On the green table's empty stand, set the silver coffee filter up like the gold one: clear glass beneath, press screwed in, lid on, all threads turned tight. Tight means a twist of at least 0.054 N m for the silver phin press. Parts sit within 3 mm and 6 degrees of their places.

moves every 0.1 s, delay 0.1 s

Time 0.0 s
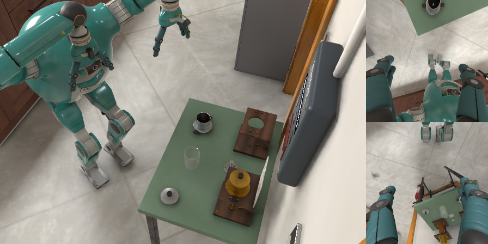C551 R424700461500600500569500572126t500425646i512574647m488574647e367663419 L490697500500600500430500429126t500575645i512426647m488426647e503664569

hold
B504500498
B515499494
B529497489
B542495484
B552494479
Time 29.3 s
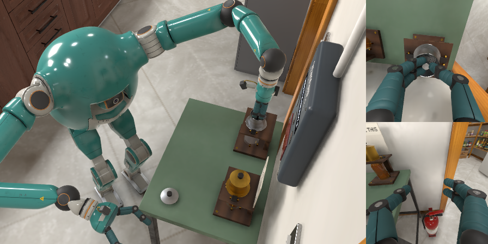C551 R469743342589528463462500407066t500458646i512541646m488541647e344721373 L566729445499600497536503593004t500512645i512490646m488490646e545680517

L501502499500558500500e500501496
L501502499500560500500
L500501499500560500500
L500501499500560500500
L500501499501560500500
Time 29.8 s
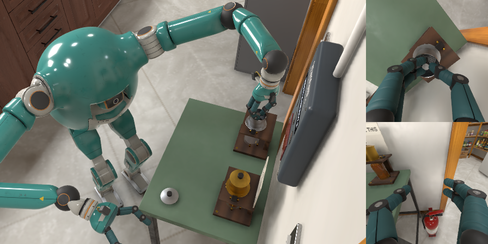C551 R469743342589528463462500407066t500458646i512541646m488541647e344722373 L567729444497600499599503514004t500512645i512490646m488490646e546681515

L500501499501560500500e500501494
L499501499500560500500
L499501499500560500500
L499501499500560500500
L499501500500560500500e501501500
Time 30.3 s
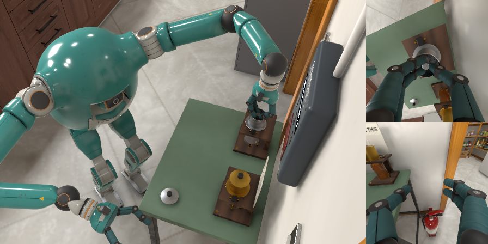C551 R469743342589528463462500407066t500458646i512541646m488541647e344722373 L566730444499600503556503418004t500512645i512490646m488490646e546683513

L499501500500560500500
L499501500500560500500
L499501501500560501500
L499501501500560501500e501503504
L499501501500560500500
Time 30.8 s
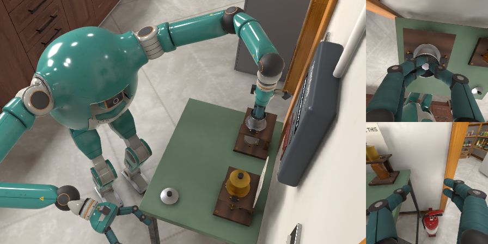C551 R469743342589528463462500407066t500458646i512541646m488541647e344721373 L566730444502600502442503419004t500512645i512490646m488490646e547684514

L499501501500560500500i500508497m500507498
L500501501500560500500e500500505
L500501501500560500500
L501501502500560500500
L501502501500560501500t500493497i500506497m500505498
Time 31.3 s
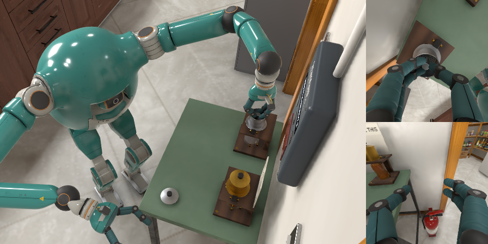C551 R469743342589528463462500407066t500458646i512541646m488541647e344721373 L565730444504600499400504505004t500512645i512490646m488490646e547686517

L501502501500560501500t500498499i500502499m500502499
L501501501500556500500t500501500i500499500m500499500e501502502
L501502500500535500500t500502500i500498500m500498500
L500502500500514500500t500502500i500498500m500497500
hold
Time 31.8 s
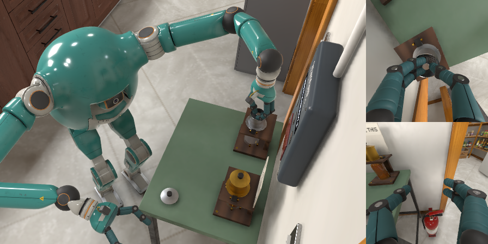C551 R469743342589528463462500407066t500458646i512541646m488541647e344721373 L566730445502600497439504579005t500513645i512490646m488490646e548687518

hold
Lt500503501i500498501
Li500497501m500497501
L500501500501496500500t500504501
L500499499502475501500
L500497499502452502500t500505501i500496501m500496501
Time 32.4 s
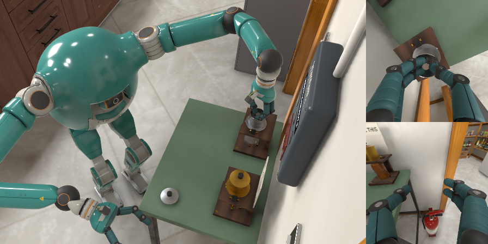C551 R469743342589528463462500407066t500458646i512541646m488541647e344721373 L566729445502600498429502571007t500513644i512489646m488488646e548687517

L500496498502442502500e498495493
L499496498501440501500e497493496
L499497499500440500500m500499500e498494499
L500498499500439499500t500501500i500501500m500501500
L500499499500440499500t500499500m500502500
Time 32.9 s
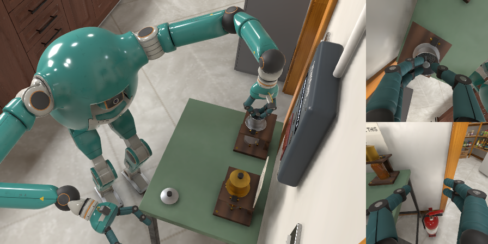C551 R469743342589528463462499407066t500458646i512541646m488541647e344721373 L566728444500600500405500469014t500517645i512486647m488486647e547684515

L501500498500440500500t500498500i500500499m500501500
L501500499500440500500i500499500e498495499
L501500499500440500500m500499500
L501499500500440499500
L501500500500440499500
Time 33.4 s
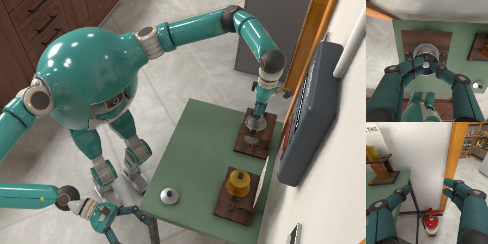C551 R469743342589528463462500407066t500458646i512541646m488541647e344722373 L566728444500600500486500401012t500515645i512486647m488486647e546683515

L502500500500440500500
L502500500500440500500e498495500
L501500501500440500500
L500500501500440500500
L501501501500440500500
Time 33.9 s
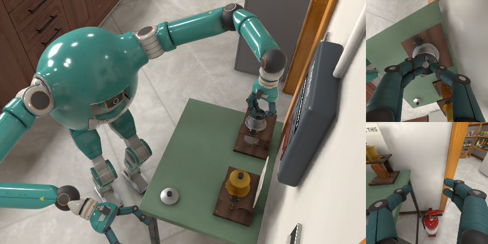C551 R469743342589528463462500407066t500458646i512541646m488541647e344721373 L567728444500600500582500443012t500515645i512486647m488486647e546681515

L501500501501440500500e498495500
L500500502501440500500
L499500501500440499500
L500502501500440499500
L500502501500444500500t500497500i500504500m500504500e498496501
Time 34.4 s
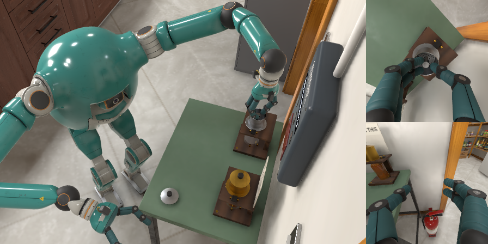C551 R469743342589528463462500407066t500458646i512541646m488541647e344721373 L567728445501600500587499549012t500515645i512486647m488486647e545680516

L500503501500465500500t500496500i500505500m500505500
L500503501500491500500t500496501i500502500m500505500
L502503501500522500500t500501501i500499500m500502500
L502503500500547500500t500497498i500504498m500503498
L502503499500558501500t500492496i500508497m500506497
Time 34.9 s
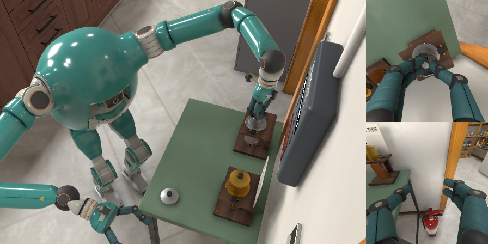C551 R469743342589528463462500407066t500458646i512541646m488541647e344721373 L567729445501600500589500546007t500513646i512487647m488490647e545680516

L501502498500560501500t500488495i500511496m500507497e501502497
L500501498500560500500t500489495
L500501498500560500500i500511496
L499501498500561500500
L499501498500560500500
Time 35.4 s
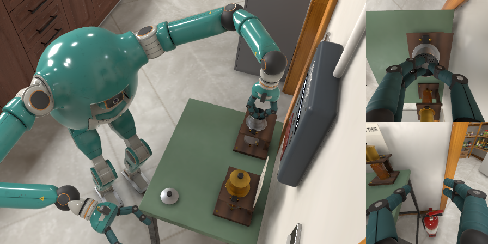C551 R469743342589528463462500407066t500458646i512541646m488541647e344721373 L567729444500600500581500441004t500511645i512488646m488491646e546682515

L499501499500560500500e500501500
L499501499500560500500
L498501499499561500500
L498501499500560501500
L498501500500560501500e501503501
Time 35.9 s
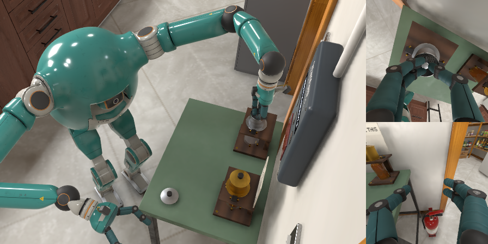C551 R469743342589528463462500407066t500458646i512541646m488541647e344722373 L566729444500600500482500402004t500511645i512488646m488491646e547684514

L498501500500560500500
L499501501499560500500
L499501502500560501500e501503502
L499501502500560501500
L499501502500560500500
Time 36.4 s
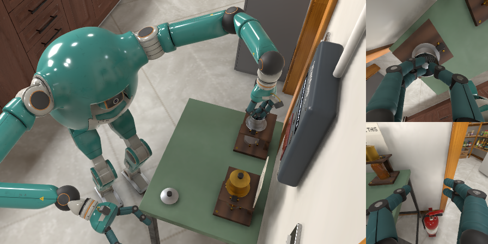C551 R469743342589528463462500407066t500458646i512541646m488541647e344722373 L565729444500600500404500472004t500511645i512488646m488491646e547685515

L500501502500560500500e500500502
L500501502500560501500t500493497i500508497m500504499
L501501502500560501500t500497499i500503499m500501500
L501501502500556500500t500501500i500499500m500499500
L501501501500535500500t500502500i500498500m500498500
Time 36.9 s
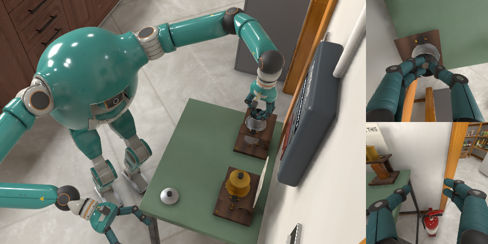C551 R469743342589528463462500407066t500458646i512541646m488541647e344722373 L566729445501600499436501577006t500512645i512487647m488490646e548687516

hold
hold
L500501500501500500500t500502500
Lm500499500
Li500498501
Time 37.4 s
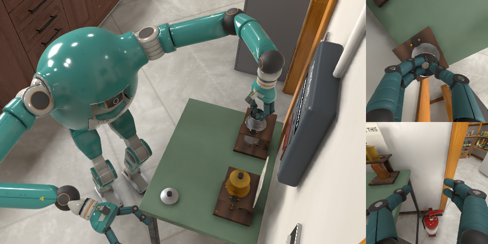C551 R469743342589528463462500407066t500458646i512541646m488541647e344722373 L566729445500600500440500580007t500512644i512487646m488489646e548687516

L500501500500496500500t500503501
L500499499500475500500m500499500
L500497498500452500500m500499500e498494498
L500496498500441500500i500497500
L500496499500440500500
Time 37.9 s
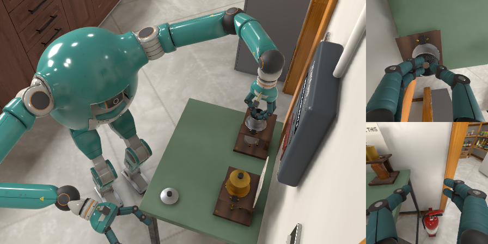C551 R469743342589528463462500407066t500458646i512541646m488541647e344721373 L566728445500600500406500534010t500515645i512486647m488488646e547686516

L500498499500440500500i500500499m500499500
L500499498500440500500i500501500m500498500e498495499
L500500498500440500500
L500500499500440500500
L501500499500440500500
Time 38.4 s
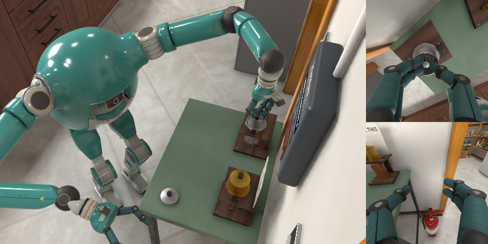C551 R469743342589528463462500407066t500458646i512541646m488541647e344722373 L566728444500600500428500431012t500515645i512485647m488487646e547684515

L502500499500440499500m500499501e498494499
L501500500501440499500
L501499500500440500500
L501500500500440500500
L502500501500440500500
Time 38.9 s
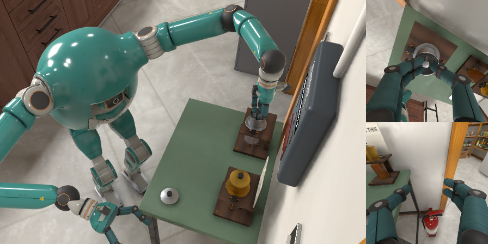C551 R469743342589528463462500407066t500458646i512541646m488541647e344721373 L566728444500600500530500405012t500515645i512486647m488485647e546682515

L501500501500440500500e498495501
L501500501500440500500
L500500501500440500500
L501500501500440500500
L501500501501440500500
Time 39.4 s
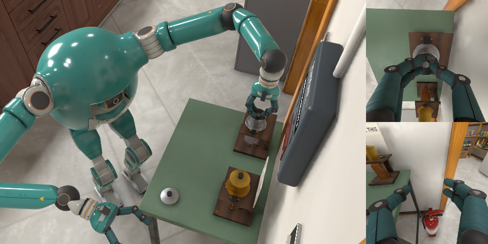C551 R469743342589528464462500407066t500458646i512541646m488541647e344722373 L567728444500600500599500485012t500515645i512486647m488485647e545681515

L500500501501440500500e497494501
L499501501500440499500
L499502501500444499500t500497500i500504500m500505500
L500505502500465500500t500496500i500505500
L501505501500492500500i500505500m500506500
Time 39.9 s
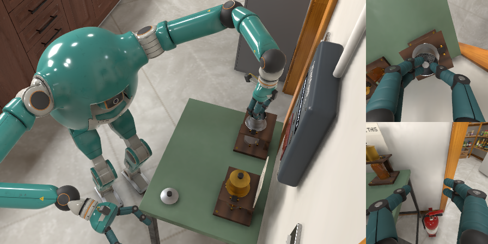C551 R469743342589528463462500407066t500458646i512541646m488541647e344722373 L567729445500600500569500573007t500513645i512488647m488488647e545679516

L502504500500523500500t500496501i500501500m500501500
L502503499500547500500t500497499i500503499m500504498
L502503499500558501500t500493497i500507497m500507497e501502498
L501503498501561501500t500490494i500510495m500510495
L500502498500561500500i500510496m500509496
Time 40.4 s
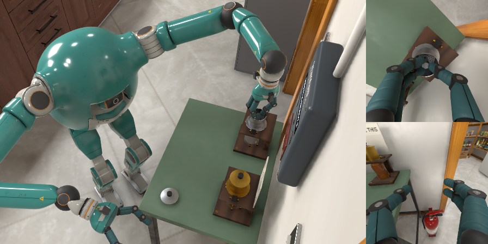C551 R469743342589528463462500407066t500458646i512541646m488541647e344721373 L567729444500600500600500504004t500511645i512489646m488490646e545681515

L500502498500561500500t500490495i500510496m500510496
L500502498500561500500m500509497e501503499
L499502498500560500500
L499502499500561500500
L499502499500562500500
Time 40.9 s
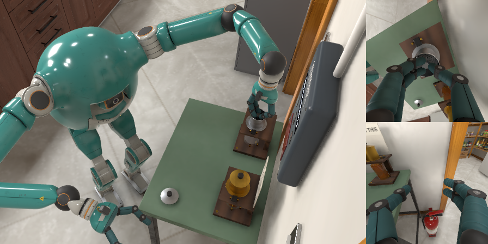C551 R469743342589528463462500407066t500458646i512541646m488541647e344721373 L567729444500600500548500412003t500511644i512489646m488491646e546683515

L498502499500561500500e500500500
L498502500500560501500
L498502500500561501500
L499502501500561500500
L499502501500561500500
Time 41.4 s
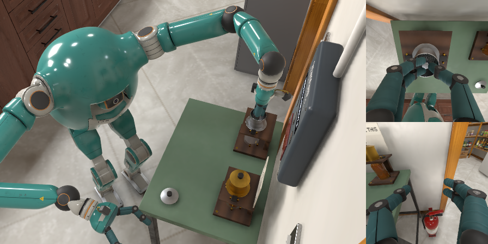C551 R469743342589528463462500407066t500458646i512541646m488541647e344722373 L566729444500600500442500418003t500511644i512490646m488491646e547684515

L499502501500561500500e501502501
L499502502500561501500
L499502502500561501500
L500502502500561500500
L500502502500561500500t500492497i500507498m500506498e501502501
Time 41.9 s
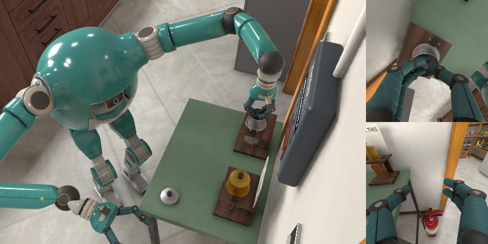C551 R469743342589528463462500407066t500458646i512541646m488541647e344721373 L565729444500600500404501527003t500511644i512490646m488491646e547686516

L500502502500561500500t500497499i500502499m500502499
L501502502500556501500t500501500i500499500m500499500
L501502502501536501500t500502500i500498500m500498500
L500502501501514500500t500502500
hold
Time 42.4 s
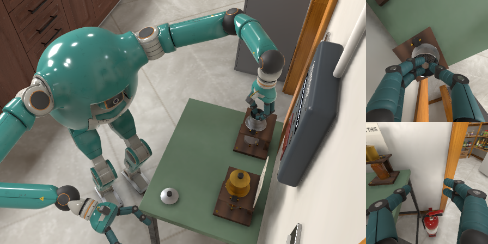C551 R469743342589528463462500407066t500458646i512541646m488541647e344721373 L566729445500600500440500580006t500512644i512488646m488489646e548687516

hold
L500500499500476500500t500502500i500499500m500499500e499496499
L500497499500451500500t500503501
L500496498500440500500
L500496498500440500500t500500501
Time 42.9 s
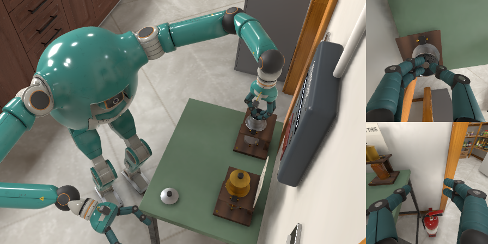C551 R469743342589528463462500407066t500458646i512541646m488541647e344721373 L566728445500600500406500534009t500514645i512487646m488488646e547686516

L500497499500440500500t500500501m500498500e498495499
L500499499500440500500i500499500
L500500499500440500500t500501500
L500500498500440500500
L501500499500440500500e498494499
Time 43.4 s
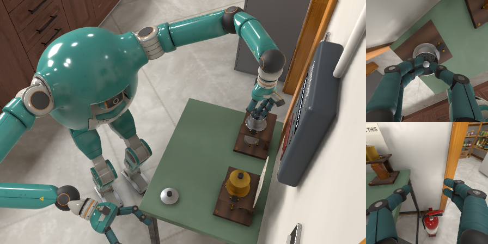C551 R469743342589528463462500407066t500458646i512541646m488541647e344721373 L566728444500600500428500431011t500515645i512486646m488486646e547684515

L501500499500440500500
L501500500500440499500
L502500500501440500500
L502500500500441500500
L501500500500440500500e498495500
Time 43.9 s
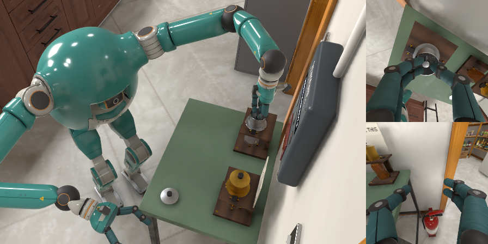C551 R469743342589528463462500407066t500458646i512541646m488541647e344721373 L566728444500600500530500405012t500515645i512486646m488486646e546683515

L501500501500440500500
L501499501500440500500
L501500502501440500500
L501500501501440500500e498495501
L500500501500441499500
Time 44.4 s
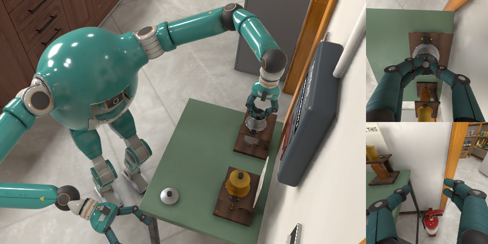C551 R469743342589528463462500407066t500458646i512541646m488541647e344721373 L567728444500600500599500485012t500515645i512486646m488486646e545681515

L499500501500440499500
L500502501500440500500
L500503501500444500500t500496500i500503500m500504500e498496501
L500507502500464500500t500495500i500504500m500505500
L500510501500491500500t500495500
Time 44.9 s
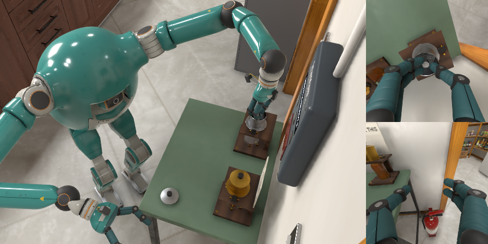C551 R469743342589528463462500407066t500458646i512541646m488541647e344722373 L567729445500600500568500573006t500512646i512488646m488489647e545679516

L501508500500522500500t500499500i500499500m500501500
L502508500501545500500t500495498i500502500m500502499
L502508499501555500500t500490495i500505498m500506497
L501508499501558500500t500488494i500508497m500508496e501503499
L501508499501559500500
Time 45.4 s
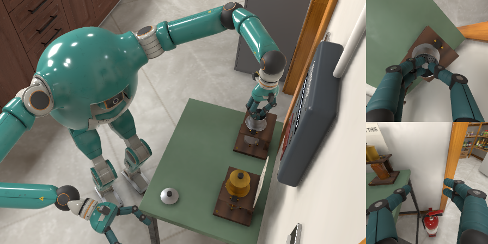C551 R469743342589528463462500407066t500458646i512541646m488541647e344722373 L567730444500600499600500498003t500510645i512489645m488491646e545681516

L500507499501559500500
L500508499501559500500
L500508499500558500500
L499508499500558500500e501503501
L499508500500559500500
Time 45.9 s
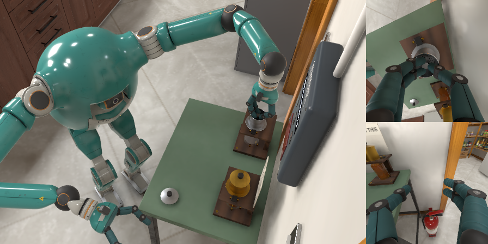C551 R469743342589528463462500407066t500458646i512541646m488541647e344722373 L566730443500600500556500417003t500510644i512489645m488491645e546682515

L499509500500559500500
L499509500500558500500
L500509501500558500500
L500510501500559501500e501503504
L500510501500559501500
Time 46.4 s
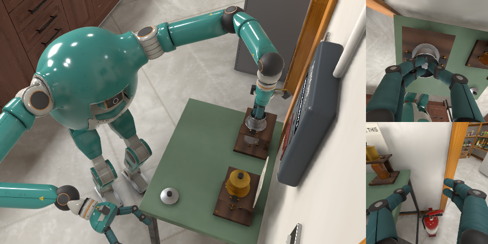C551 R469743342589528463462500407066t500458646i512541646m488541647e344721373 L565730443501600500455500410002t500510644i512489645m488491645e547684515

L500510501500559501500
L501510502500559501500
L501510502501559502500
L501510502501559502500e501503502
L501510502501559502500
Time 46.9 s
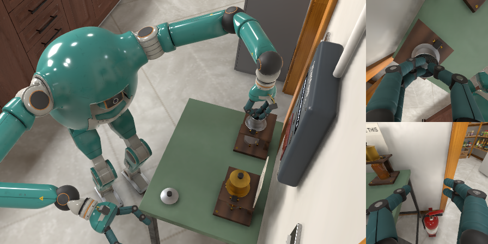C551 R469743342589528463462500407066t500458646i512541646m488541647e344721373 L565730444501600499400501495002t500510644i512489645m488491645e547685516

L501510501501559501500
L502510501501559501500
L502510501502560501500
L502510501502556501500
L501510500502536501500e501503498
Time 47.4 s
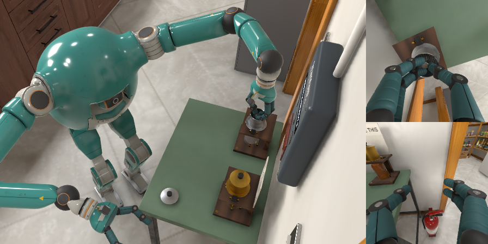C551 R469743342589528463462500407066t500458646i512541646m488541647e344721373 L566730445501600498444502583001t500509644i512488646m488494644e548688517

L500511499503515501500e500501497
Le500500496
hold
hold
L499509499t500493497i500507498m500502499
L499507499t500498499i500502499m500501500
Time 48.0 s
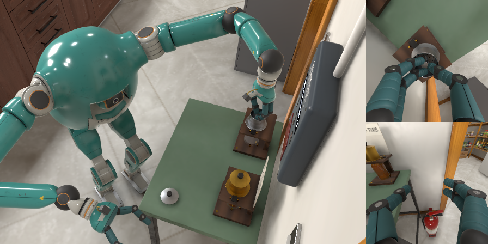C551 R469743342589528463462500407066t500458646i512541646m488541647e344721373 L566730446501600498454502589001t500509644i512487646m488495644e548687517

L499506499t500501500i500499500m500499500
L499505499t500502500i500498500m500498500
L499503499
L499502499501499500500
L499500498501482500500
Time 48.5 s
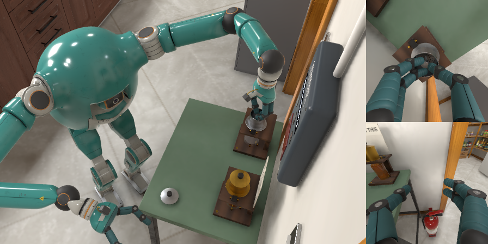C551 R469743342589528463462500407066t500458646i512541646m488541647e344721373 L566730445500600499453501588003t500510644i512486646m488494644e548687517

L499499498501464500500
L499498498501455500500i500498500m500499500
L500497498501453500500
L500496498500453500500e498494497
L498495498500456500500
